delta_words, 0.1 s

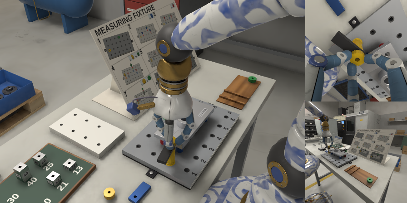R 40 491 507, 0 100 -1, 20 1 98, 21, tips 0 -17 146, 11 18 145, -17 0 145. Base. Camera 593, 0 60 80, 100 1 0

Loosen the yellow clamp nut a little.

R left 2 up 1 away 1 ccw 27 tipleft 1 close 15t500521488i481469481m533503483 B500500500
